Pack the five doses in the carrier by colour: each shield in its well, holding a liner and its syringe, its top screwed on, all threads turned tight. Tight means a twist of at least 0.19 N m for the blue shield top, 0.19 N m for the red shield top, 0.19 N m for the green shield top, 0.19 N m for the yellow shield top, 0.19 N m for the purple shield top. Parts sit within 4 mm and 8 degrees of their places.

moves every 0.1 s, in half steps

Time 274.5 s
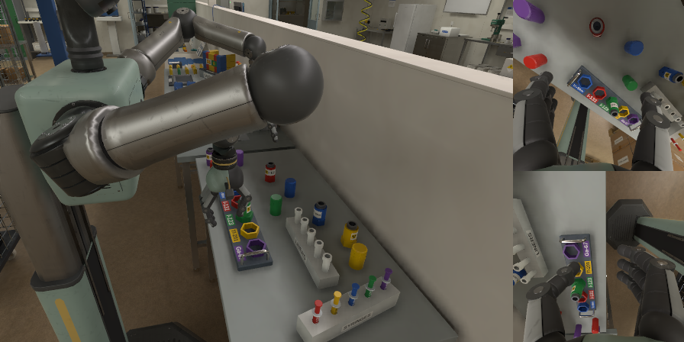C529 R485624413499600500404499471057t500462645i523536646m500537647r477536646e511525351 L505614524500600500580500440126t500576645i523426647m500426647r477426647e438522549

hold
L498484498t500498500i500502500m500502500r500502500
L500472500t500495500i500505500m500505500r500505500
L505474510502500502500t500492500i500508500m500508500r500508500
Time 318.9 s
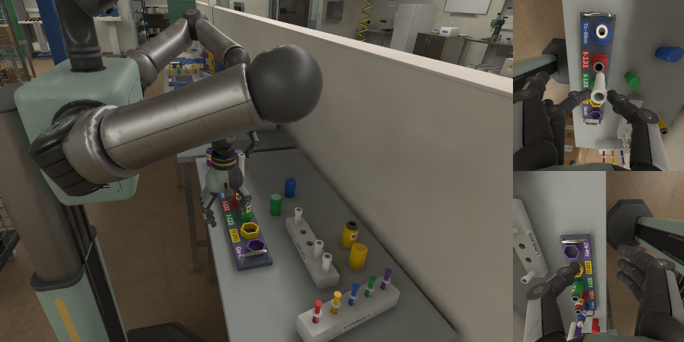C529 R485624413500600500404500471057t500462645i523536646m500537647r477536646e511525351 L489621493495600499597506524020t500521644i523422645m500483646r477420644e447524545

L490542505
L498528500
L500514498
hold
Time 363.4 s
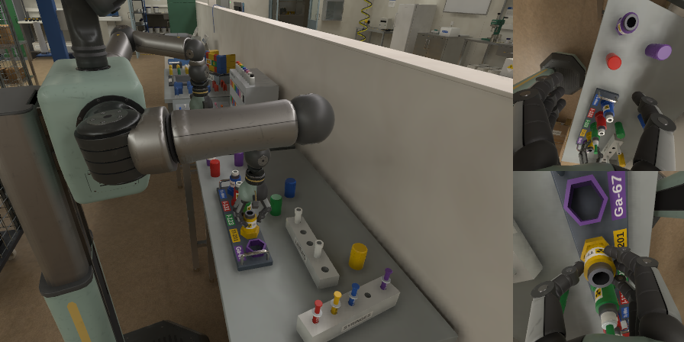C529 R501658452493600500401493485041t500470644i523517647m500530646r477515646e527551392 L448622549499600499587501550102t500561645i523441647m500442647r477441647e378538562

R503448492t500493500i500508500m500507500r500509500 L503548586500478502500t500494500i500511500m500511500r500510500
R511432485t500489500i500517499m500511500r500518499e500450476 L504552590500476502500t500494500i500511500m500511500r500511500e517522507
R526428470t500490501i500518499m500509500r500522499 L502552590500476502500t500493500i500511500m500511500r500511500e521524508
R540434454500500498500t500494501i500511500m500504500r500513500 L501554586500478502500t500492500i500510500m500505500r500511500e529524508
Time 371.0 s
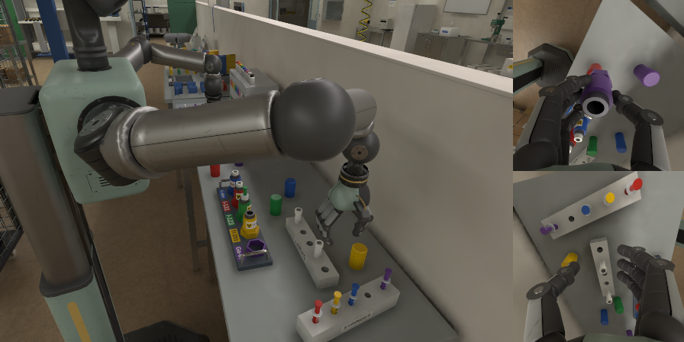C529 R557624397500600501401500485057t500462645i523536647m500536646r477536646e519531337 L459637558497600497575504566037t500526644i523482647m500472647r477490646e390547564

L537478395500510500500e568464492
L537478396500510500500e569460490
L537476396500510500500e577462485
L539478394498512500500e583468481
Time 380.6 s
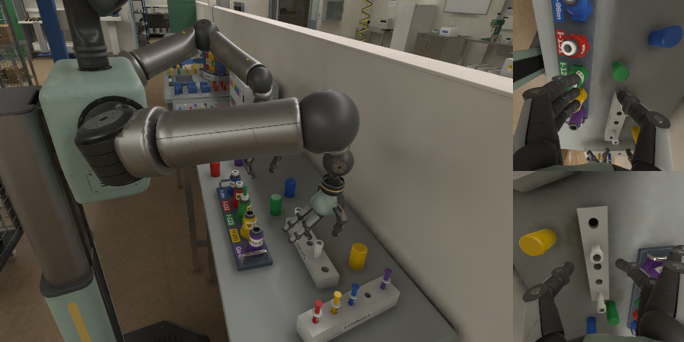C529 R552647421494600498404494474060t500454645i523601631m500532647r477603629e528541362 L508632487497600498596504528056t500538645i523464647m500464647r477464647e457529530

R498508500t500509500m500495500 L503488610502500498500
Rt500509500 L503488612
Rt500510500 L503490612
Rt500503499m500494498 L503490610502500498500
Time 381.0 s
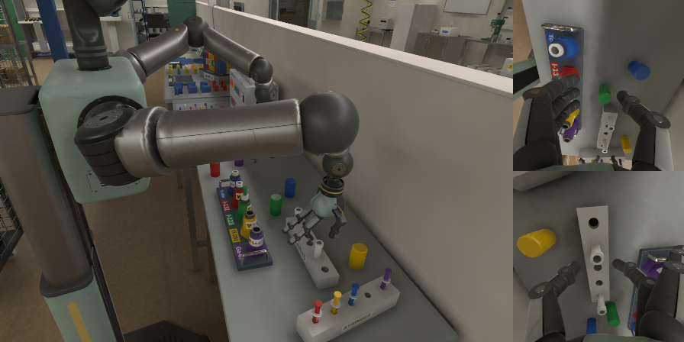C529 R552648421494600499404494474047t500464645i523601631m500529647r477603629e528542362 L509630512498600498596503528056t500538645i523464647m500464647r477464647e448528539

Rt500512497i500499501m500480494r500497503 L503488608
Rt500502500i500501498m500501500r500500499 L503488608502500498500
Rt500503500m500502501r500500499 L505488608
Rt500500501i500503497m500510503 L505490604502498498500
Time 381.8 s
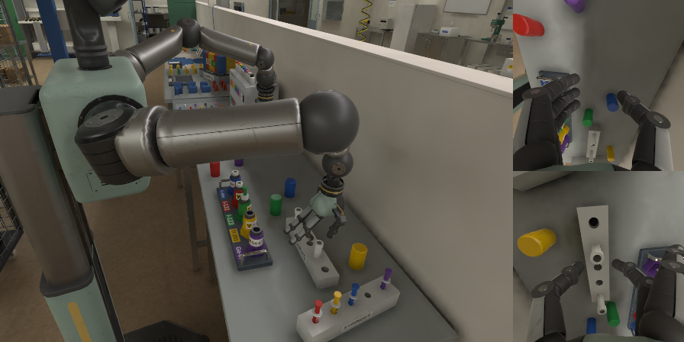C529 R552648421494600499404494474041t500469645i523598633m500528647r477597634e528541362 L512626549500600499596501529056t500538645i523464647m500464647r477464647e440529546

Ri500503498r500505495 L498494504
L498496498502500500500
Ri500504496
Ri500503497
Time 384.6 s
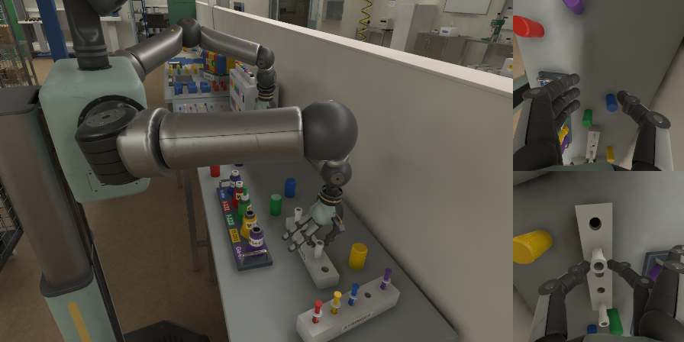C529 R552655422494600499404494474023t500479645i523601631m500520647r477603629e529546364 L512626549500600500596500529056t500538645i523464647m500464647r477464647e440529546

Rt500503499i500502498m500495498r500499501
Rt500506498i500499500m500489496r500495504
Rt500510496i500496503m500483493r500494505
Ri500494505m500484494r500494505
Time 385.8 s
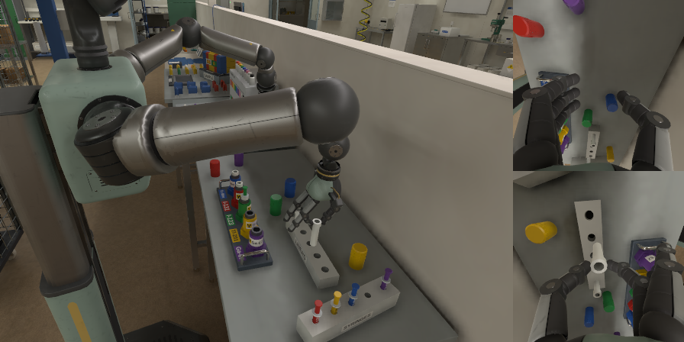C529 R547636425494600499404494474020t500481645i523588641m500518646r477583643e527535362 L512626549500600500596500529056t500538645i523464647m500464647r477464647e440529546

R416458547
R414460549
R414464547r500498501
R412464548e494476543
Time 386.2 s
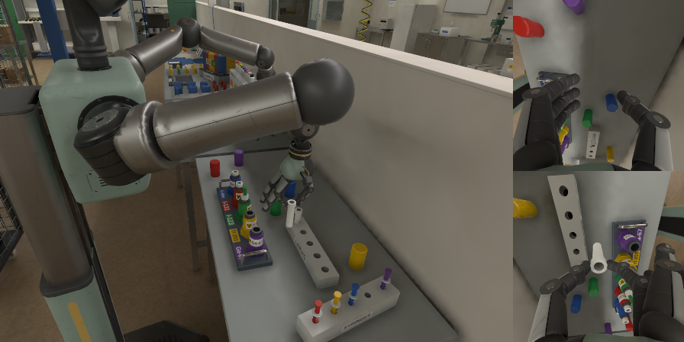C529 R529627436495600499404495474020t500481645i523587641m500518646r477580644e526531368 L512626549500600500596500529056t500538645i523464647m500464647r477464647e440529546

R412464548500502502500e484458551
R412462548e482458554
R417466545e486474551
R423474543500500500500e490486551
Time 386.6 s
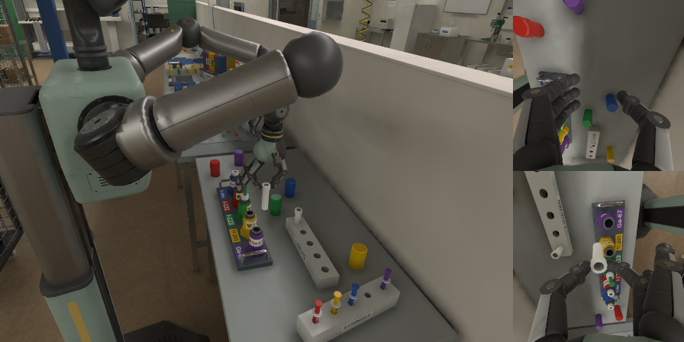C529 R510620447494600499403494475020t500481645i523587641m500518646r477579645e522522378 L512626549500600500596500529056t500538645i523464647m500464647r477464647e440529546

R440498531e494500547
R458522522
R477536510
R492540503
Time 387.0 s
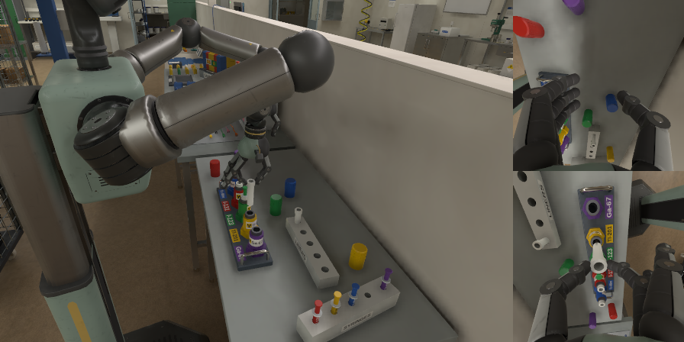C529 R501623452495600498403494475020t500481645i523587641m500518646r477579645e522524387 L512626549500600500596500529056t500538645i523464647m500464647r477464647e440529546

R498530498
R500514496
hold
R498500496
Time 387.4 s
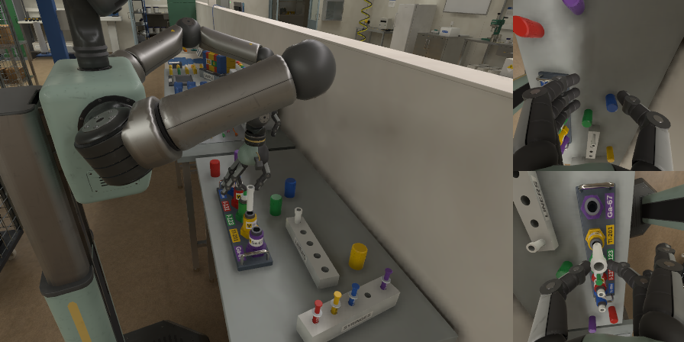C529 R501627452494600498403494475020t500481645i523587641m500518646r477579645e523527388 L512626549500600500596500529056t500538645i523464647m500464647r477464647e440529546

hold
hold
R500498498
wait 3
R500508498502500498500
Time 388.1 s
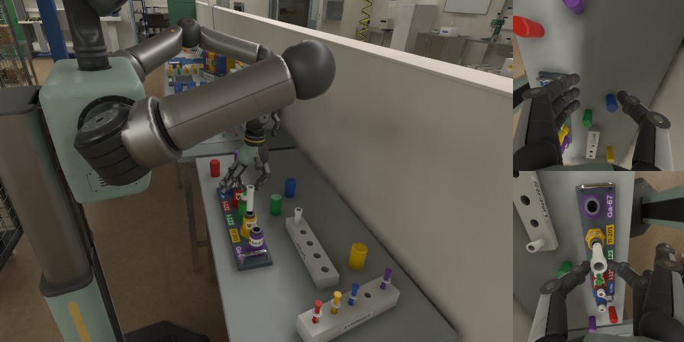C529 R501627452494600499403494475020t500481645i523587641m500518646r477579645e523527388 L512626549500600500596500529056t500538645i523464647m500464647r477464647e440529546

R500516500
R498518500
R498518498
R498522498
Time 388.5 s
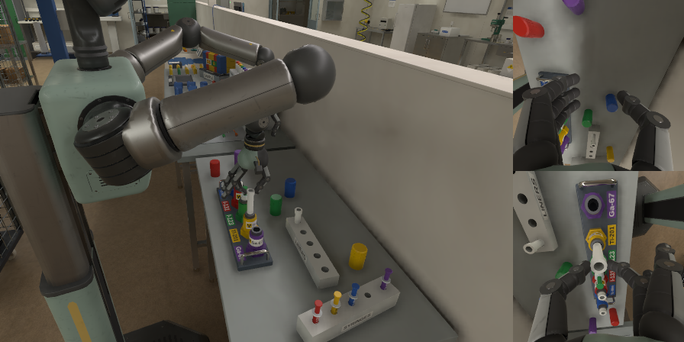C529 R501631453495600499403495475020t500481645i523587641m500518646r477579645e523530389 L512626549500600500596500529056t500538645i523464647m500464647r477464647e440529546

R498528498
R498540498
R498552498
R498554498e505532516
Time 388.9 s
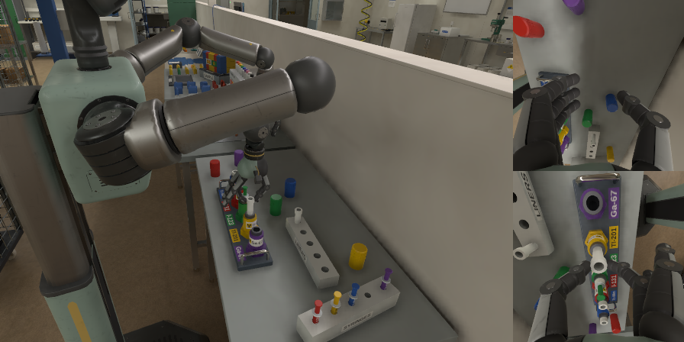C529 R501640453495600499403495475020t500481645i523587641m500518646r477579645e525535391 L512626549500600500596500529056t500538645i523464647m500464647r477464647e440529546

R498552496e505530512
R500538496e505526508
R500526498e502518506
R498512498
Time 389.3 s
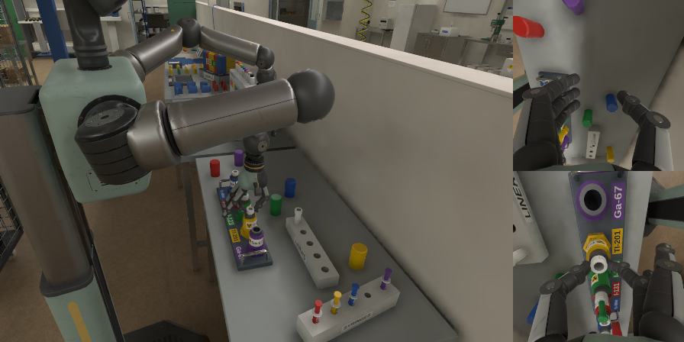C529 R501649453495600499403495475020t500481645i523587641m500518646r477579645e525540393 L512626549500600500596500529056t500538645i523464647m500464647r477464647e440529546

hold
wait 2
R498504498t500506498m500492498
Rt500499500m500499500
Rm500501500
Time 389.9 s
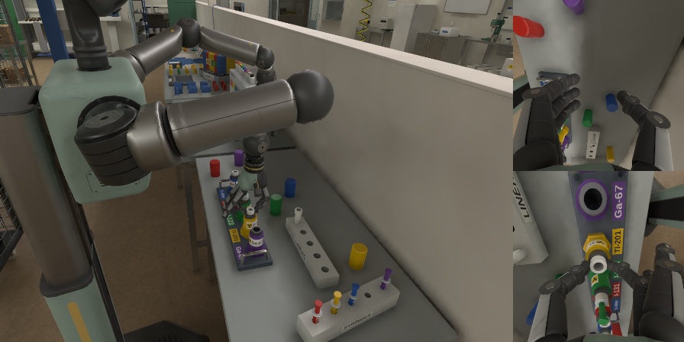C529 R501649453495600499403495475020t500479645i523587641m500518645r477579645e525540394 L512626549500600500596500529056t500538645i523464647m500464647r477464647e440529546

R498502498
R500490498
R504474498t500499500m500501500
R518460500t500496500m500504500
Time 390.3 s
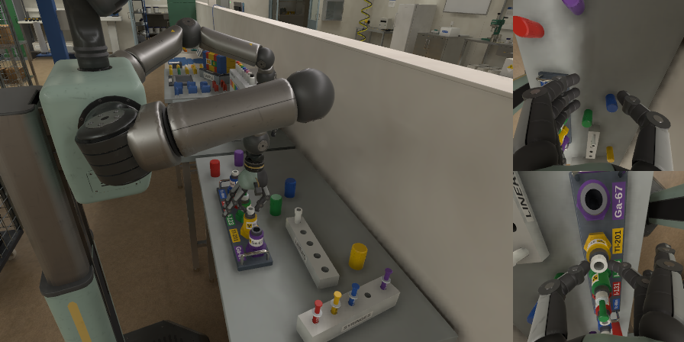C529 R501648453495600499403495475023t500479645i523587641m500520646r477579645e525539393 L512626549500600500596500529056t500538645i523464647m500464647r477464647e440529546

R533456505t500491500i500507495m500508500r500511494
R559466511i500511492m500509500r500516490
R579478513t500494500i500511491m500505501r500517489
R590486517i500507494r500513491
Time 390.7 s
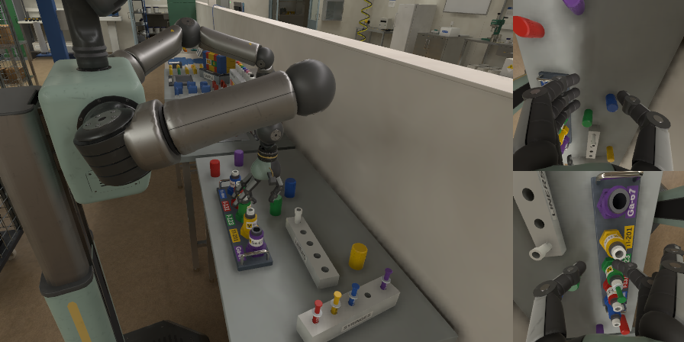C529 R513640455495600499403495475040t500471645i523596635m500529646r477593637e525535390 L512626549500600500596500529056t500538645i523464647m500464647r477464647e440529546

R594490520500500502500i500506495r500509493e495496516
R592492518
R588496517r500502498
R569512512500498498500r500503497
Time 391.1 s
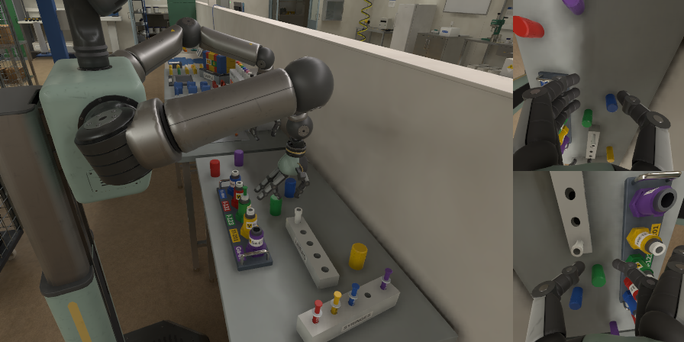C529 R533639460494600499403494475041t500470645i523602629m500529647r477600632e524535394 L512626549500600500596500529056t500538645i523464647m500464647r477464647e440529546

R553526510
R531538505
R510538501
R502528498r500504496
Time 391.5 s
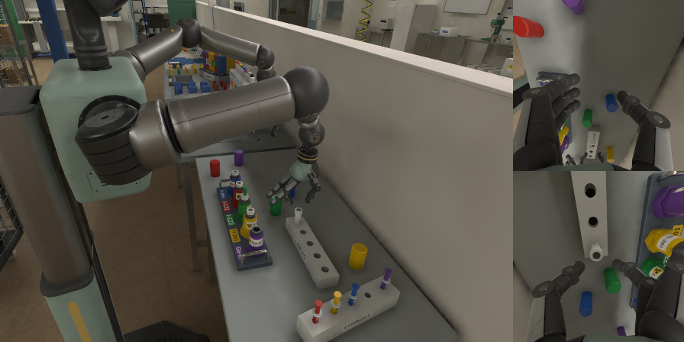C529 R541646462494600499404494474041t500470645i523602629m500529647r477600632e524541398 L512626549500600500596500529056t500538645i523464647m500464647r477464647e440529546

R500514496
Rr500503498
hold
hold
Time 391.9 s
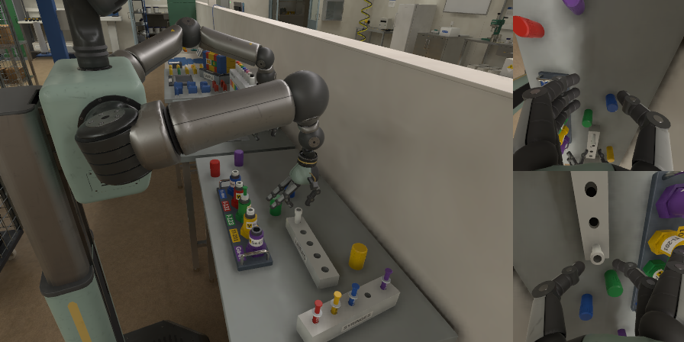C529 R542648461495600499404494474041t500470645i523602629m500529647r477601630e524542399 L512626549500600500596500529056t500538645i523464647m500464647r477464647e440529546

R498508500500500502500t500501500m500498500
R498518500t500505499i500499501m500493498r500499501
R500526498t500502500i500500499m500498500r500501500
R502528498t500504500m500497500
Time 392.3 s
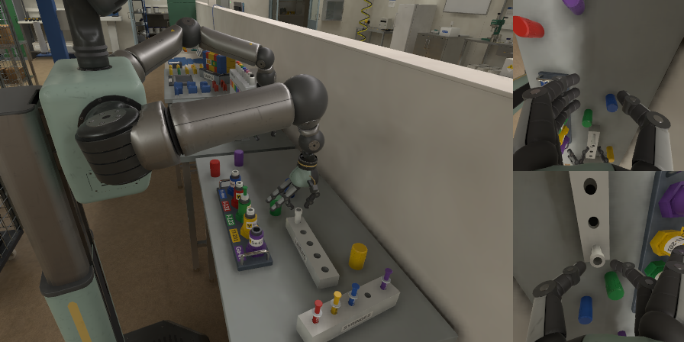C529 R542652462494600499404493474035t500472645i523602630m500525646r477602629e524544400 L512626549500600500596500529056t500538645i523464647m500464647r477464647e440529546

R500522498t500503499i500500499m500496499r500499501
R498512498t500501500i500503498m500499500r500499500
R498504498t500502500m500498500
Rt500505499i500502498m500493498r500499500
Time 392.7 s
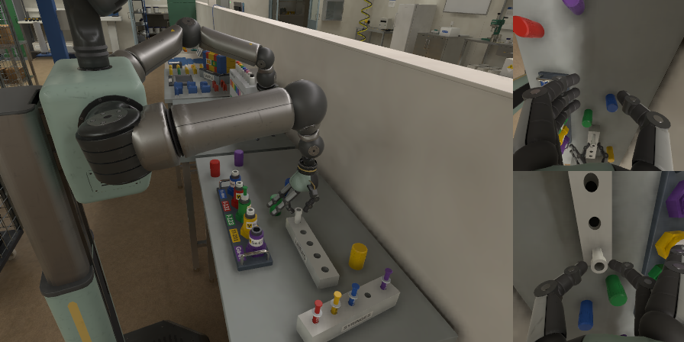C529 R542655462494600499404493474031t500474645i523601631m500523646r477599632e524547401 L512626549500600500596500529056t500538645i523464647m500464647r477464647e440529546

Rt500501500i500502498m500499500r500503497
Rm500502501r500502498
Rr500505495
hold
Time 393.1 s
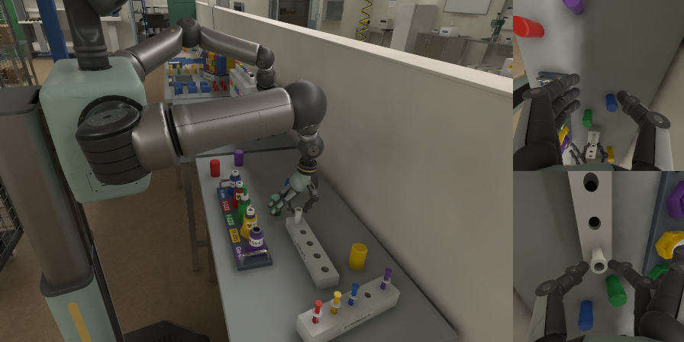C529 R542655462494600499404494474029t500476644i523603629m500523647r477598634e524547401 L512626549500600500596500529056t500538645i523464647m500464647r477464647e440529546

Rt500501500m500499500
R500498496t500504500m500495500
R502498496
Rt500504500m500495500
Rt500499500m500499500
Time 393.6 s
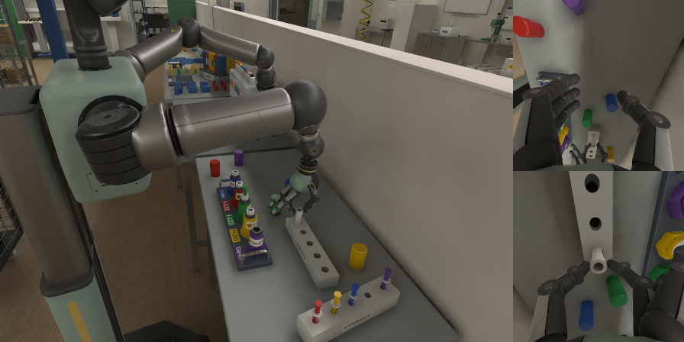C529 R542655462494600499404494474023t500479645i523603629m500519647r477598633e524547401 L512626549500600500596500529056t500538645i523464647m500464647r477464647e440529546

Rt500503499i500498501m500493498r500504496
Rt500507498i500494505m500487496r500501499
Rt500510497i500494505m500484494r500497502
R498496498i500494505m500486494r500495504
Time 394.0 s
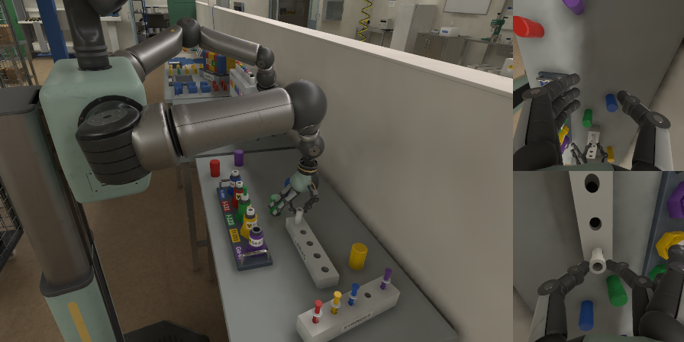C529 R542655462494600499404494474020t500479645i523597633m500517646r477593637e524547401 L512626549500600500596500529056t500538645i523464647m500464647r477464647e440529546

R498484498t500511496i500494505m500485494r500496503
R498468498i500493505r500498501
R500450496i500493504r500498501
R496438494i500493504r500497502e494460497
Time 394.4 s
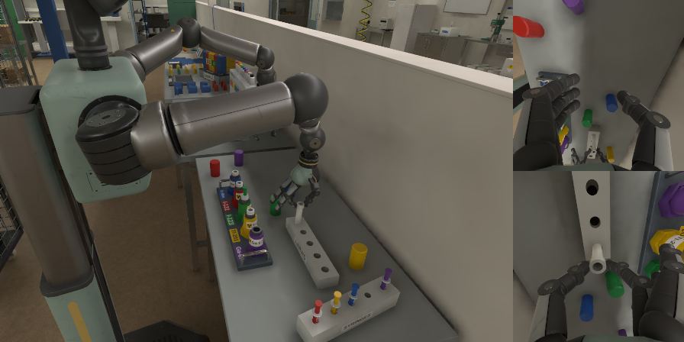C529 R542647462494600499404494474020t500479644i523589639m500517646r477590639e524543399 L512626549500600500596500529056t500538645i523464647m500464647r477464647e440529546

R489432489i500493504r500495503
R478434480i500493504
R459440463i500493504
R441446447i500494503r500497501
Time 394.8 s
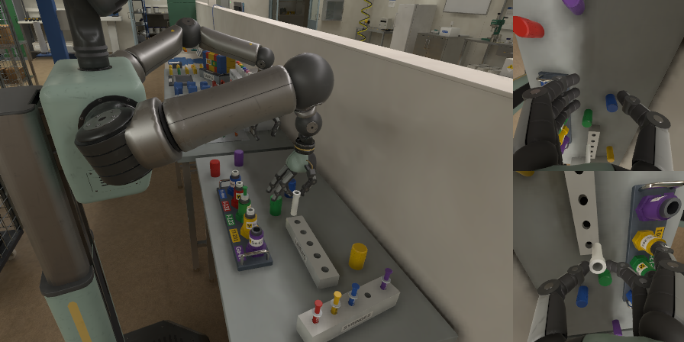C529 R536634457494600499404494474020t500479644i523581644m500517646r477585642e524533392 L512626549500600500596500529056t500538645i523464647m500464647r477464647e440529546

R431448438
R428452436500500500500r500497501
R426454436r500496502e495468440
R427456438r500495502e491468445
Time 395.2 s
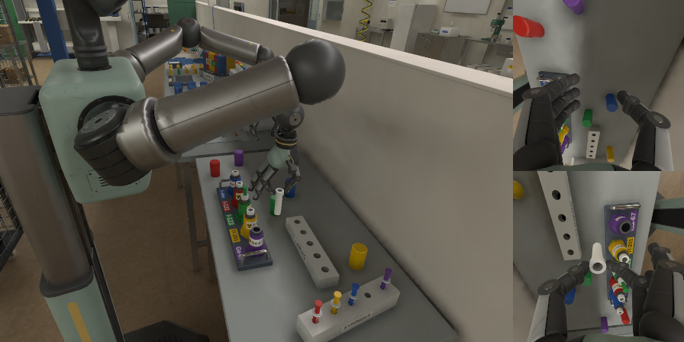C529 R520624443494600499404495474020t500479644i523578645m500517646r477581644e524526377 L512626549500600500596500529056t500538645i523464647m500464647r477464647e440529546

R429460442
R437468447
R450492458
R463518469498500500500
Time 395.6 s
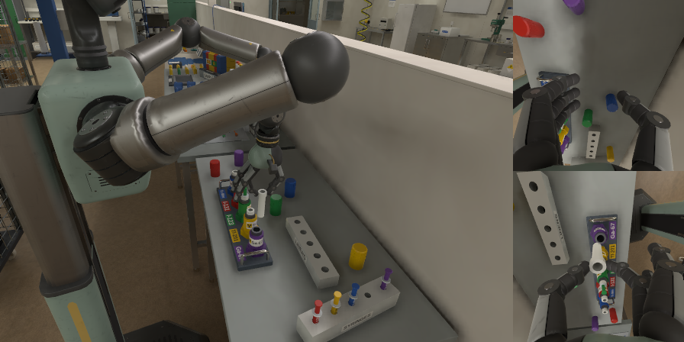C529 R508620433494600499404494474020t500479644i523578645m500517646r477577645e522522366 L512626549500600500596500529056t500538645i523464647m500464647r477464647e440529546

R479534484
R492540495
R498530498
R498514498
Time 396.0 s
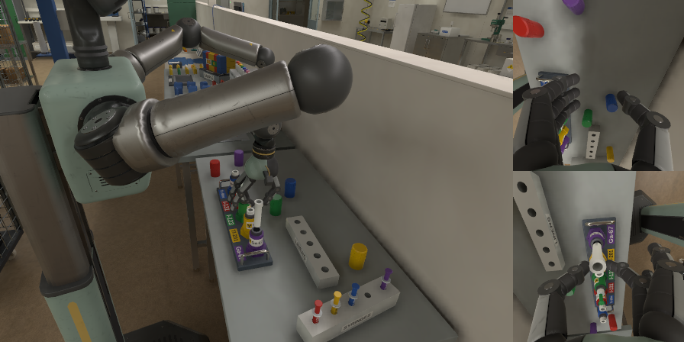C529 R507627432494600498404494474020t500479644i523578645m500517646r477577645e524526367 L512626549500600500596500529056t500538645i523464647m500464647r477464647e440529546

R498504498
hold
hold
hold
hold
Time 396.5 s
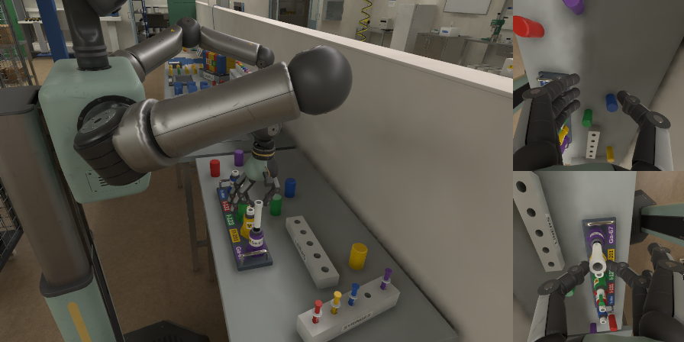C529 R506628432494600499404494474020t500479644i523578645m500517646r477577645e524527367 L512626549500600500596500529056t500538645i523464647m500464647r477464647e440529546

hold
hold
R494506499502500498500
R492516499504500496500
R494518499
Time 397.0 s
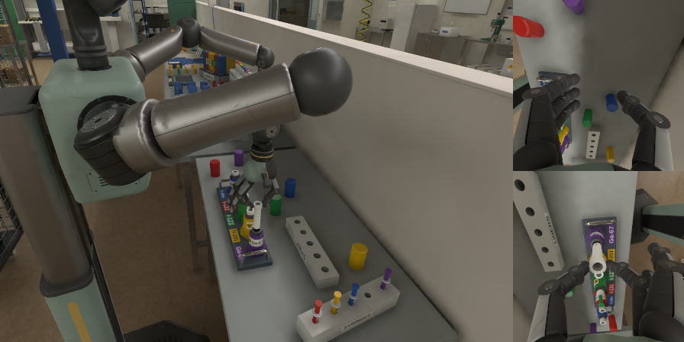C529 R506629432495600499403495474020t500479644i523578645m500517646r477577645e525528367 L512626549500600500596500529056t500538645i523464647m500464647r477464647e440529546

R498518498
R500520498e503508510
R498526498
R498540500
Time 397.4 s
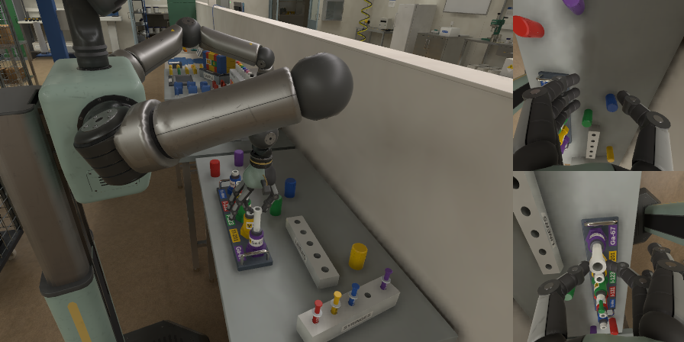C529 R506634432496600500403496474020t500479644i523578645m500517646r477577645e526530369 L512626549500600500596500529056t500538645i523464647m500464647r477464647e440529546

R498552500
R498556498
R498552498
R498540498
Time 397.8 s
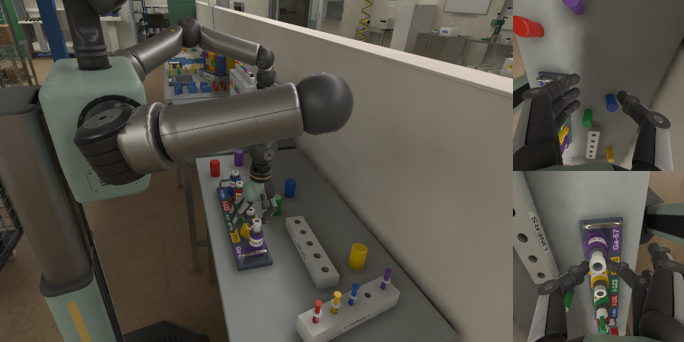C529 R506646433496600500403496474020t500479644i523578645m500517646r477577645e528538372 L512626549500600500596500529056t500538645i523464647m500464647r477464647e440529546

R498528498
R498512498
Ri500499500m500486496
hold
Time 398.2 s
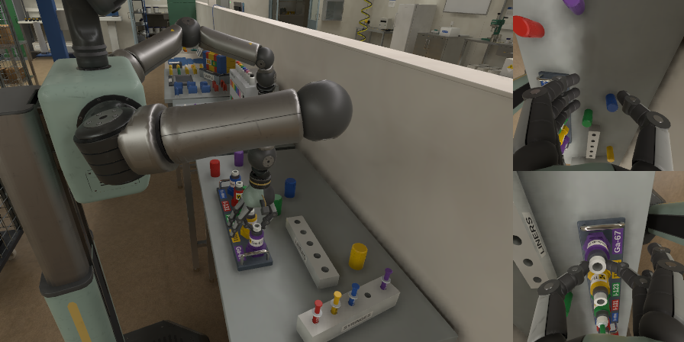C529 R506649432496600500403496474020t500479644i523577645m500516645r477577645e528540373 L512626549500600500596500529056t500538645i523464647m500464647r477464647e440529546

hold
R498506498t500506498m500493498
Rt500499500m500499500
Rm500501500
R498504498
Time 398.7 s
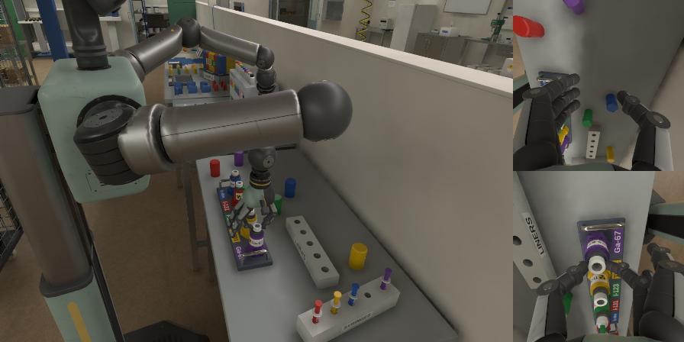C529 R506650432496600500403496474022t500477645i523577645m500516644r477577645e528540373 L512626549500600500596500529056t500538645i523464647m500464647r477464647e440529546

R500492498500502500500
R501478494500504500500t500499500m500502501e495482492
R506460481502510500500t500498500m500503501
R515452465502518500500m500503500
